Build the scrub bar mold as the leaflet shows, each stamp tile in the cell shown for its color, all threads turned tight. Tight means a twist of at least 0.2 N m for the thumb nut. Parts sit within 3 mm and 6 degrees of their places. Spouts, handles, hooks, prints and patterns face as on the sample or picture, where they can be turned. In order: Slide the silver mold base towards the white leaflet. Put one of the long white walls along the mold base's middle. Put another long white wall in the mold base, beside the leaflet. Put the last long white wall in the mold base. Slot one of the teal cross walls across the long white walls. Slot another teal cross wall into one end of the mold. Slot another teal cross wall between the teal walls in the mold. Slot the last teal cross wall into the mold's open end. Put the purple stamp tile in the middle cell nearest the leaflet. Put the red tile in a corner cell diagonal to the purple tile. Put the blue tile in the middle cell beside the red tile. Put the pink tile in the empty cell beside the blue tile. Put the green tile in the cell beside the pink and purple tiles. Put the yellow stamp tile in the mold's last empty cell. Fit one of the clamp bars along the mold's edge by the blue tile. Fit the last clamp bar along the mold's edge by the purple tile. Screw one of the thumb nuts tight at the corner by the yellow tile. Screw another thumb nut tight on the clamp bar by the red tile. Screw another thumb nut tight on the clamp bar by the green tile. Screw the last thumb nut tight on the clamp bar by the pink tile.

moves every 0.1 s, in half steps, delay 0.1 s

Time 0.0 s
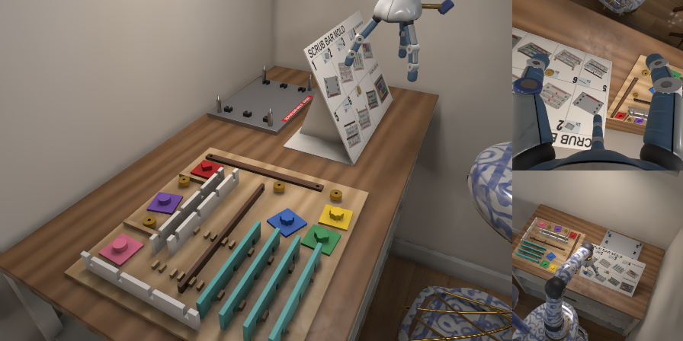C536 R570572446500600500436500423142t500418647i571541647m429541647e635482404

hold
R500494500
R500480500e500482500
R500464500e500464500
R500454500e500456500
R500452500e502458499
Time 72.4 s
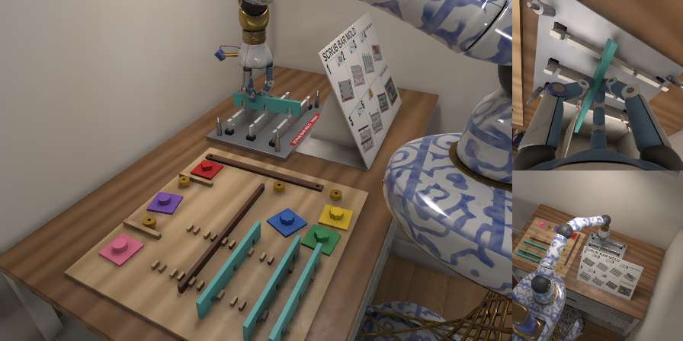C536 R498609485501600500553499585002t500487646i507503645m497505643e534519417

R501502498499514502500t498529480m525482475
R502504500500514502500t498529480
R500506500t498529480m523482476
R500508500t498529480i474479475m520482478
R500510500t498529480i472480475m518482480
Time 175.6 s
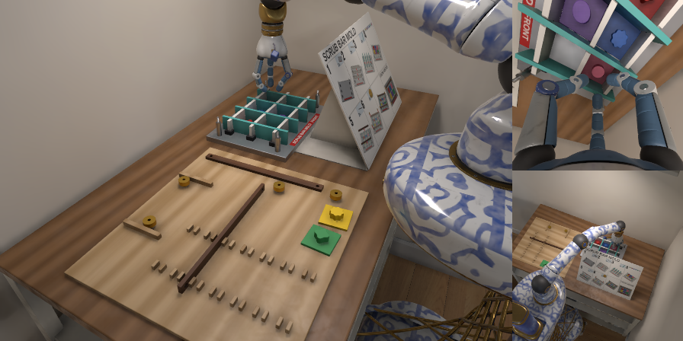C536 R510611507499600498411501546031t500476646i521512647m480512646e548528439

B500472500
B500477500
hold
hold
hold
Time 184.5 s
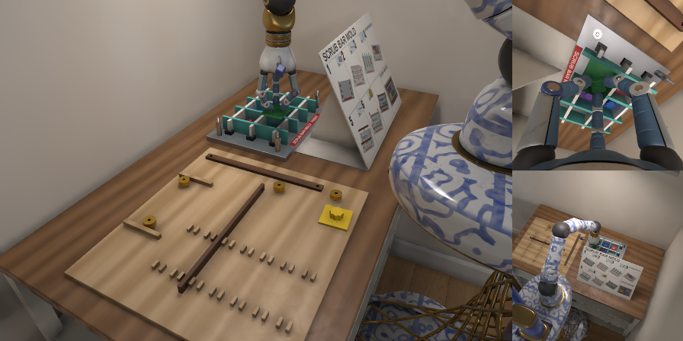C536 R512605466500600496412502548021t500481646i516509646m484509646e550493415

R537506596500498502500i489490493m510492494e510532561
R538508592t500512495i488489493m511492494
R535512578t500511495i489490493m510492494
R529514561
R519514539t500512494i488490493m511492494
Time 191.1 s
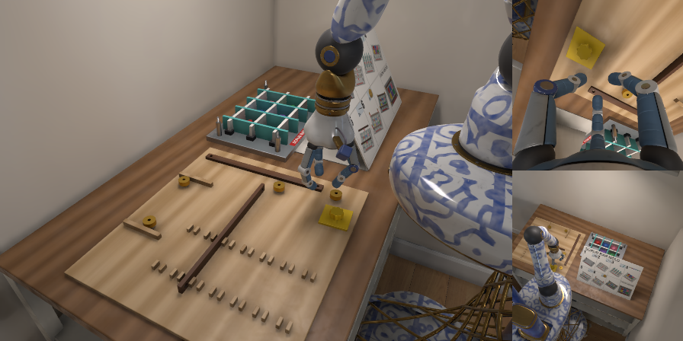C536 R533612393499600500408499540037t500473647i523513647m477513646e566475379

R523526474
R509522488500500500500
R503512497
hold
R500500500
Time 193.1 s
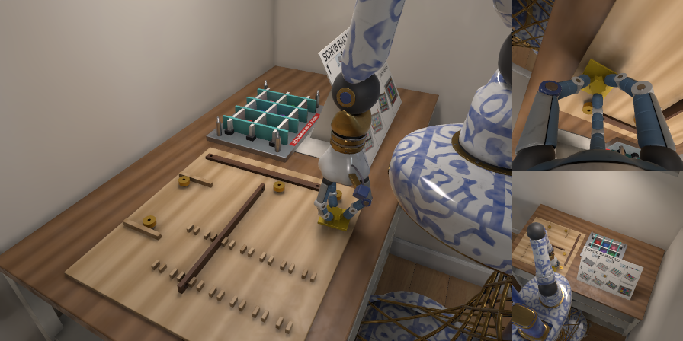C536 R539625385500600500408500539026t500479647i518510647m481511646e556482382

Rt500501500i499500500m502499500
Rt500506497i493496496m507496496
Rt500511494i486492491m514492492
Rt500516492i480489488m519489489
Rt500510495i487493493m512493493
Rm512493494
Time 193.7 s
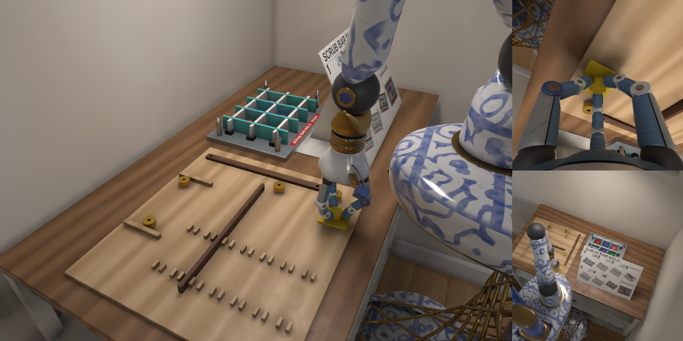C536 R539625385500600500408500539021t500482646i516509646m483510646e556482382

hold
hold
R499482502
R496464507
R484450520
R469442536500502500500
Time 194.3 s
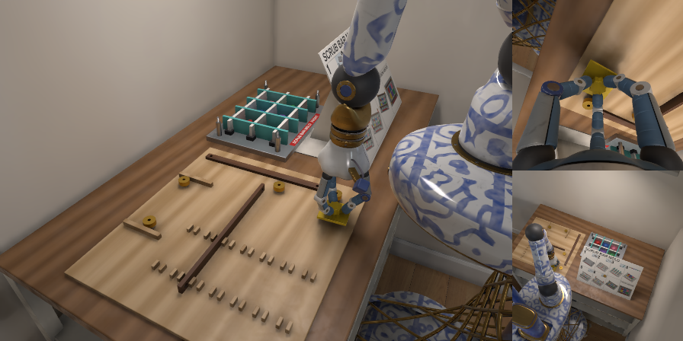C536 R538621386500600500408500539022t500482646i516509646m483510646e560479380

R457446555t500511495i485492492m514492492e524484498
R449458570500502500500t500513494i484491491m516491491e503496512
R446472578500502500500t500514493i482490490m518490490e485508522
R448480584500504500500
R451486588t500509496i487493494m512493494
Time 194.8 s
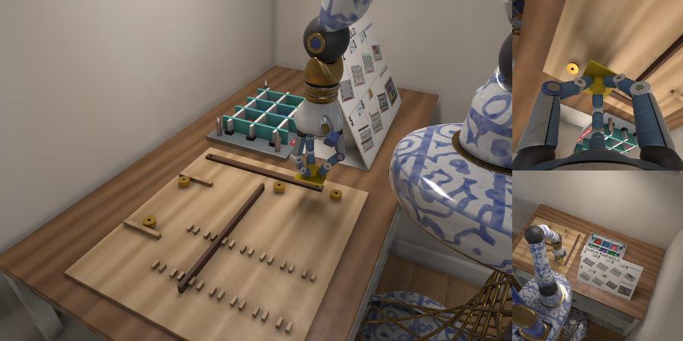C536 R526608402500600499409500541021t500482646i516509646m483510646e564476381

R455492591500502500500
R460496592500502500500
R464498593500502502500
R471498595500504502500
R475498596
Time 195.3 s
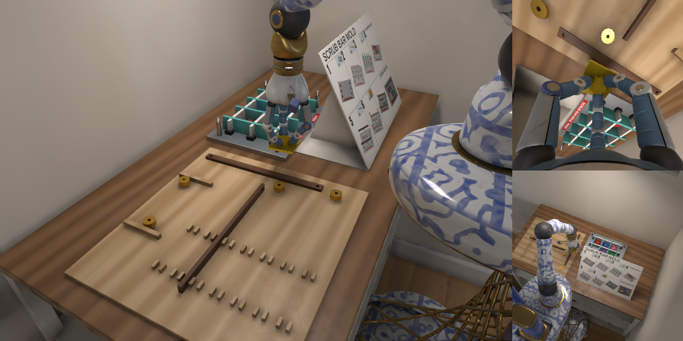C536 R514606427500600498410501543022t500482646i516509646m483510646e555482393

R480500597500502502500
R484500598500502502500t500511495i485492492m514492493
R489502595500504500500t500512495i483491491m516490492
R492504590t500511495i485492492m514491493e480536546
R495512575t500509496i487493493m512493494e485534541
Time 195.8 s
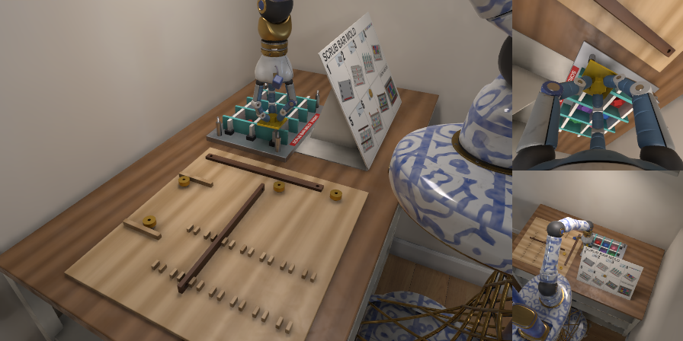C536 R509606454500600497411502546021t500482646i516509646m483510646e549491408

R499518556t500510496i486493493m513492494e490530535
R502520534500502502500i487493493m512493494e493522522
R501518514e494512512
R501512504
hold
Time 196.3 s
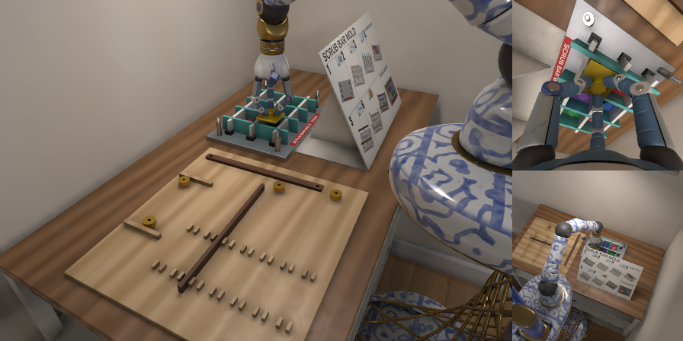C536 R508611468500600497412501547022t500482646i516509646m483510646e545499416

hold
hold
hold
hold
R500502500504500499500
R500506502505500497500
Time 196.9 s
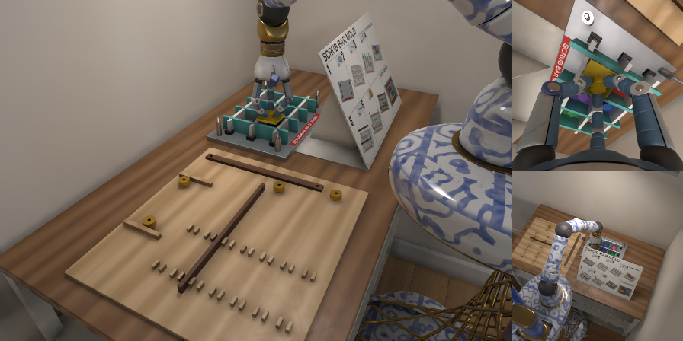C536 R508612468500600497412501547022t500482646i516509646m483510646e545499416

R502508500
R500508500
R500508500
R500510500
R500510500
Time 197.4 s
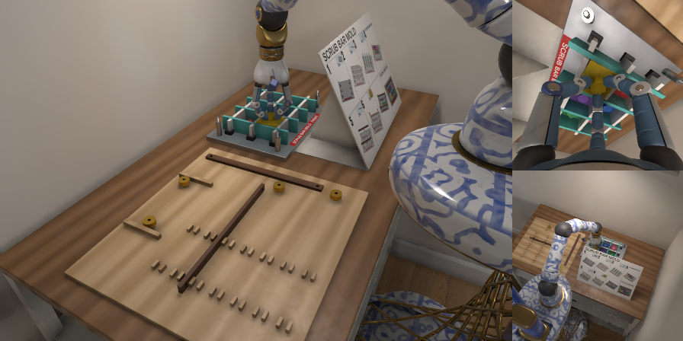C536 R508614468501600499412501547022t500482646i516509646m483510646e544500415

R500510500
R502508500
R502508500
R500508500
R500510500
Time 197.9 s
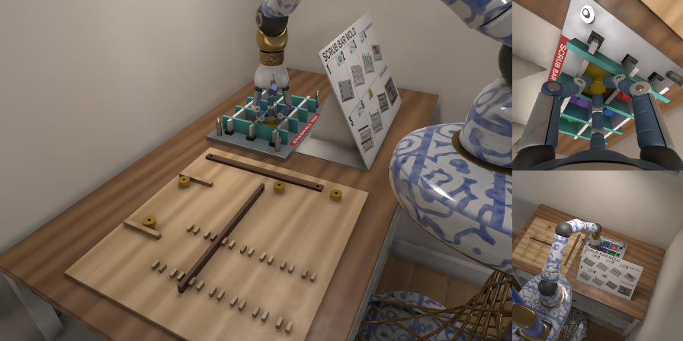C536 R509617468501600499412501547022t500481646i516509646m483510646e543501416

R500510500
R500508500
R500504500
hold
hold
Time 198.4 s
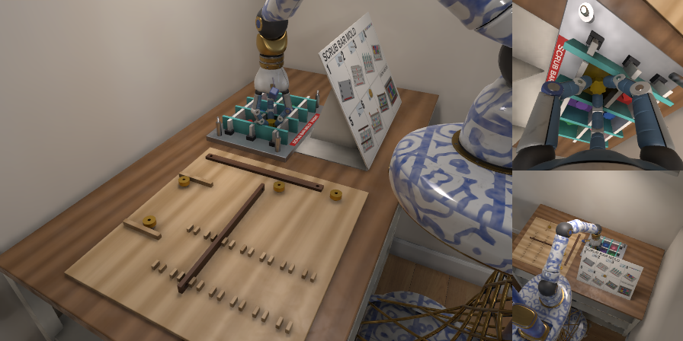C536 R509619468501600499412501547022t500481646i516509646m483510646e543503417

Rt500505498i494497497m507496497
R500498500t500501500i499500500m501500500
Rt500499500i501500500m499500500
R500498500t500498500i501501500m499501500
R500496500t500498500i502501500m498501500
R500494500t500497500i502501500m497501500
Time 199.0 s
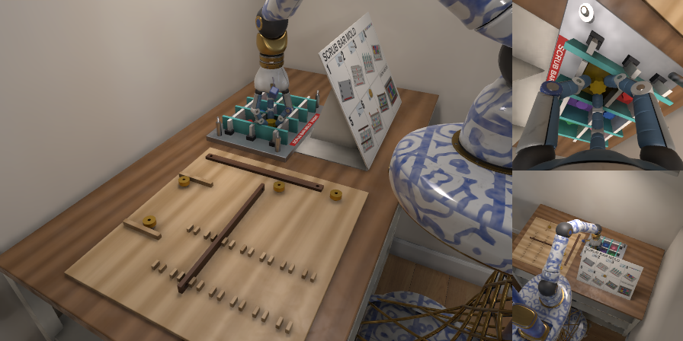C536 R509619468501600499412501547026t500479647i518510646m481511646e543502417

Ri502501500
Ri502501500m499500500
Rt500499500
hold
R500498500
R500488500
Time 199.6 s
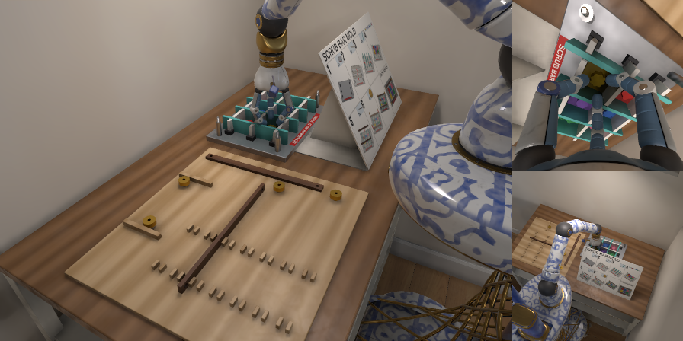C536 R509618468501600499412501547030t500477647i520511646m479512646e543502416

R502478500
R502470500500500502500t500499500m500501500
R500466500i501501500
R500472500
R500480500
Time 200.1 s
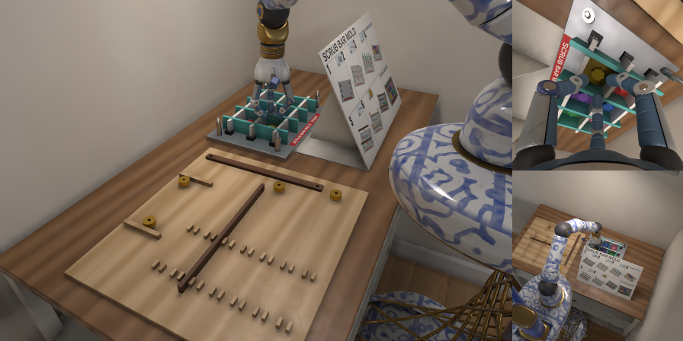C536 R509612468500600500412500547031t500476647i520512646m479512646e545498415

hold
hold
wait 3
Rt500497501i503501501m497501501
Rt500483504i514508504m485508504
Rt500463505i532518505m468518505
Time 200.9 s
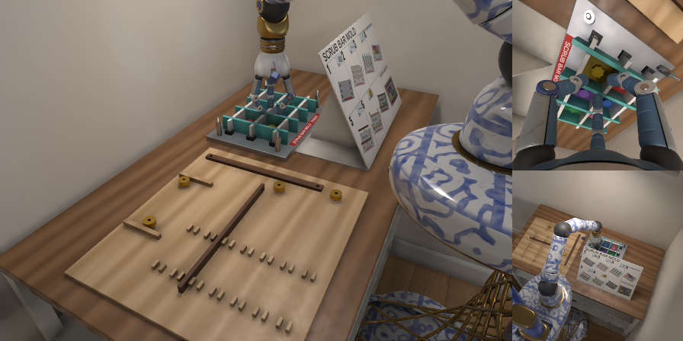C536 R509609468500600499412500547033t500475647i521512647m479512647e546497414

Rt500452500i543525500m459524500
Rt500461496i537522496m463522496
Rt500476495
Rt500488497
hold
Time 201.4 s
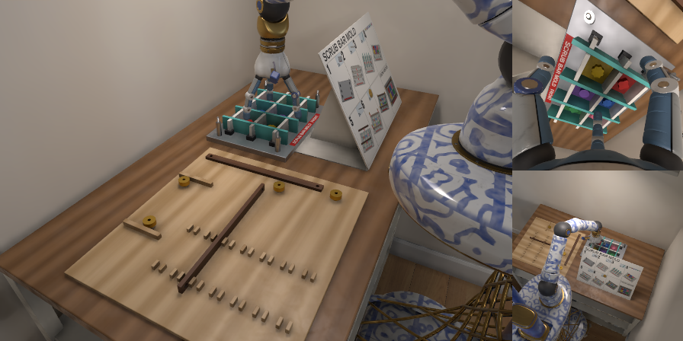C536 R509609468500600499412500547139t500422648i567539648m433539648e546497414

hold
hold
R499490494500506500500t500508500i496497500m504497500
R499480488500512500500t500513500i491494500m509494500
R497480478500522500500t500512500i490494500m510494500
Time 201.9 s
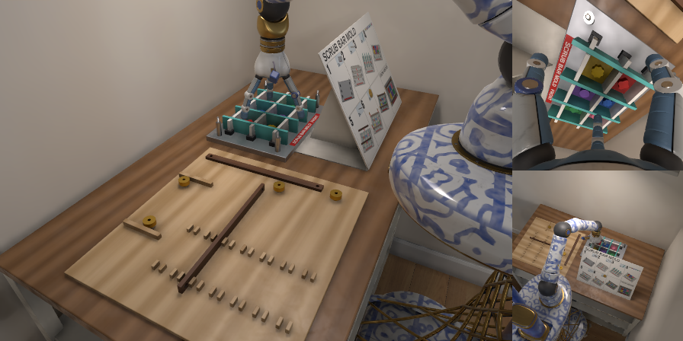C536 R508608467500600499413500549142t500418647i570540647m430541647e546497414

R496484472500530500500t500509499i491495499m509495499
R495488468500534500500t500506500i491495500m509495500
R494492464500536500500t500506500i490495500m509495500
R494494464500538500500t500505500i490494500m510494500
R494496464498538500500t500506500i490494500m510494500
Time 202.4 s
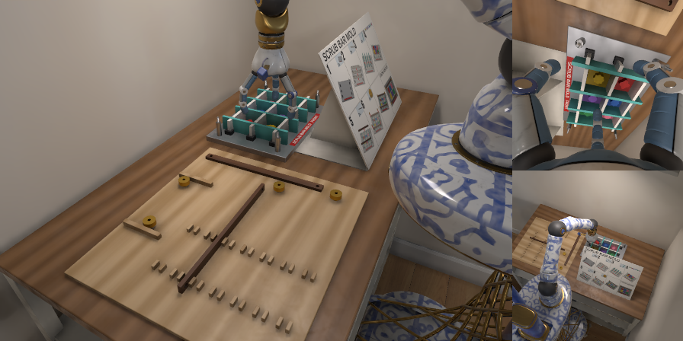C536 R507604460500600500430500571112t500434647i554531647m445532647e546493406

R494498466498536500500t500507500i490494500m510494500e492500467
R494498466500536498500t500508500i490494500m510494500e492502465
R494498464500536498500t500509500i490494496m510494497e495498468
R494500464498536500500t500509500i490494492m510494492e497498470
R494500466500536500500t500509500i490494488m510494489
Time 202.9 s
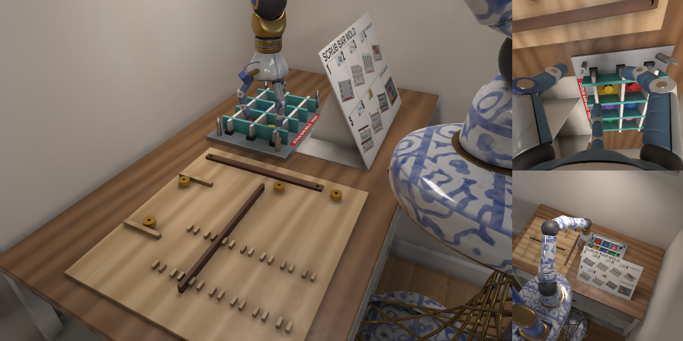C536 R506604450500600500460500591081t500445647i539523646m460523646e545492397

R494500466500536500500t500509499i490494489m510494488
R494502466500536500500t500511493i496498494m504498494
R494504464498538499500t500512489i496498497m504498496
R496508464498538499500t500512488
R494512464500536500500t500510494i499500500m501500500
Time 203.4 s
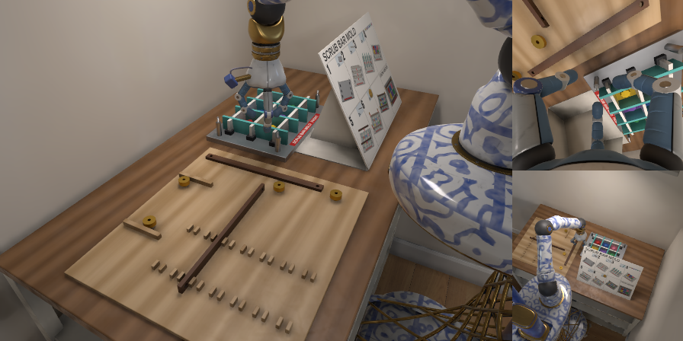C536 R504604440500600500495500600052t500461641i527516633m472516634e544492389

R494516466500536500500t500503500i495497497m506497497
R494522466500536500500t500498501i499499500m501499500
R494532466500536500500t500500498
R494540466500534500500t500502496
R496552474498526500500t500503498i496498499m504498499
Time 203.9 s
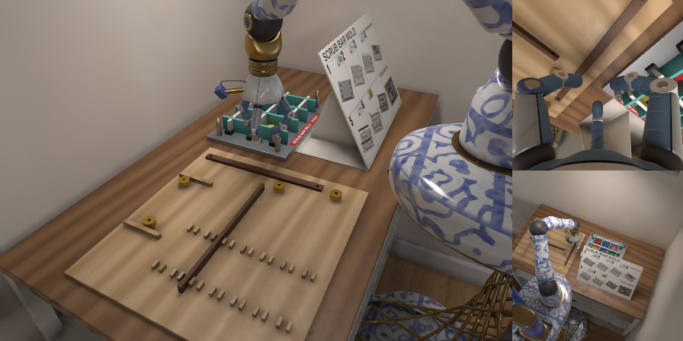C536 R502610431500600500530500595043t500468635i524514632m476514632e542495381

R496558482498518500500t500500499i501500500m500501500
R498546492500510500500t500502499i498499499m502499499
R499528496t500501500i502501501m498501501e486520495
R501514498t500501500
R500504500
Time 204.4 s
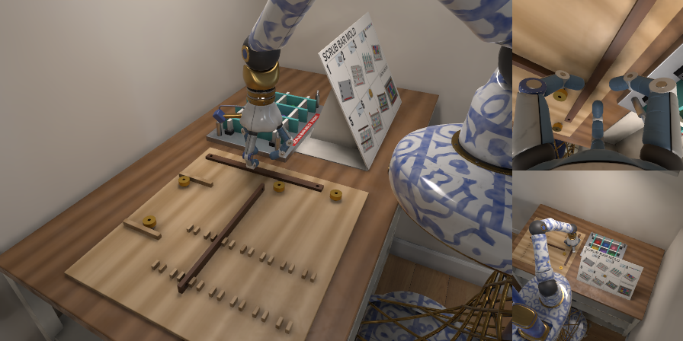C536 R502623426500600500544500590039t500471632i523513632m477514632e537502380

Ri501501500
hold
R500500500
R502510501
R505520503500502500500
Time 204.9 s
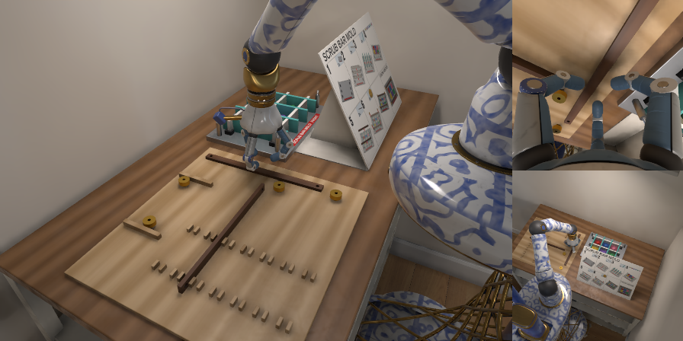C536 R502624426500600500544500590041t500471633i525514633m475514633e536503379

R504528501
R502532500
R500526502
R500516500
R500506500
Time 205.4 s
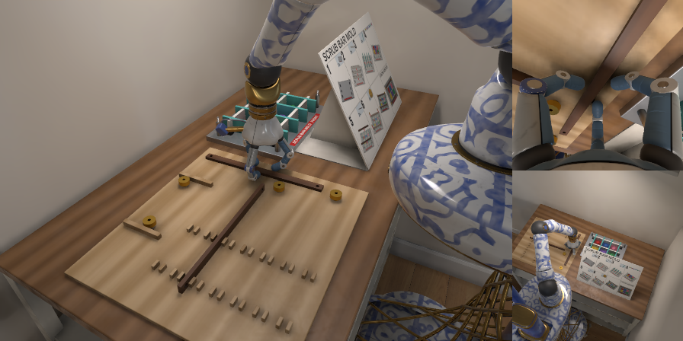C536 R503631427500600500545500589041t500471633i525515633m475514633e534507382

hold
Rt500504500i498499500m502499500
Rt500509500i493496500m507496500
Rt500512500i490494500m510494500
Rt500510500i490494500m510494500
Rt500499499i499499499m501499499
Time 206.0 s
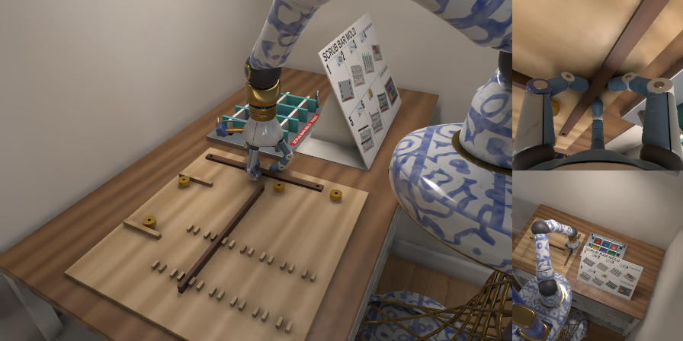C536 R503631427500600500545500589028t500479633i520512632m480511632e534507382

R500502500t500500497i499498497m502498497
Rt500502496i497497495m503497495
hold
Rt500505498i495497498m505497498
Rm504497499
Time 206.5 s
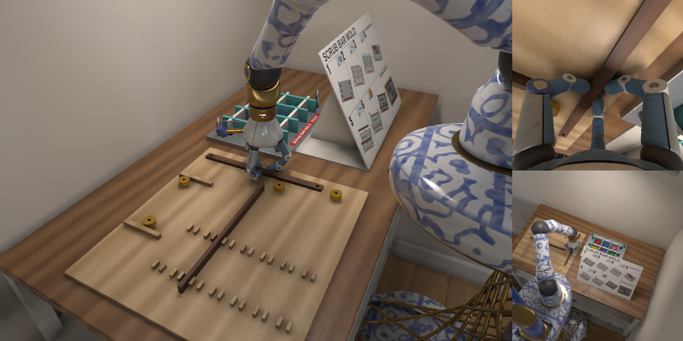C536 R503632427500600500545501589023t500479631i516510630m484510630e533508382

hold
R500496500t500505498i497496499m503496499
R500482500t500506498
R501462504500502500500
R499440515500510500500
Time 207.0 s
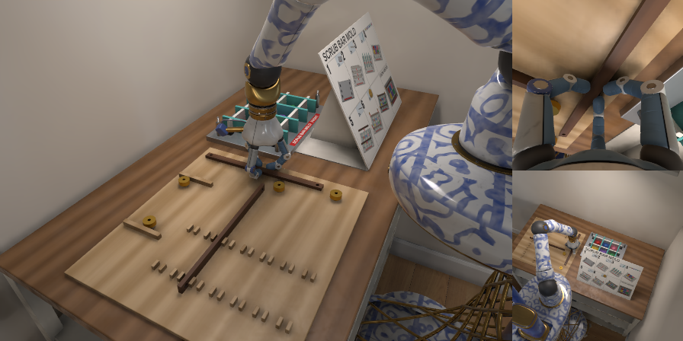C536 R502630427500600500545500589019t500480632i513510631m487510631e534506382

R496426528500518500500i498495498m502495498
R493432541500528498500
R491448551500534498500
R490464556500536498500
R493476557500536498500
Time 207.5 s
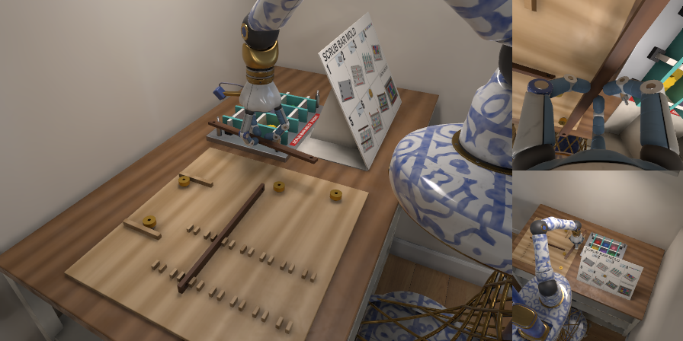C536 R501613436500600500562500578019t500480632i513510631m487510631e538500382

R492484555500534500500e485524522
R490488556500536500500
R490490556500536500500
R492494555500536500500
R490496556502536500500i499495498m501494498
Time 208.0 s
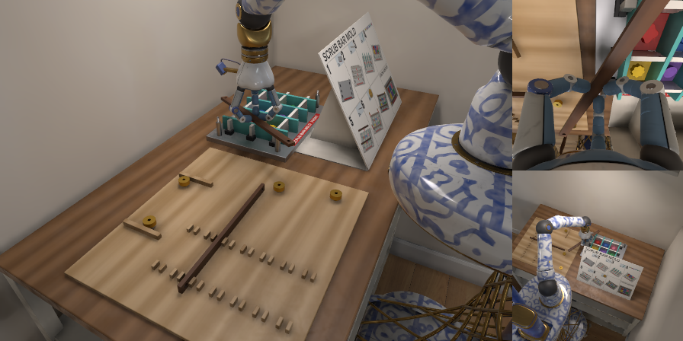C536 R498608451501600499585500552019t500480632i513510631m487510631e534506390

R490498556501536498500
R492500555500536498500i497496497m503496497
R492500555500534500500
R490498556502534500500
R490498556502536500500
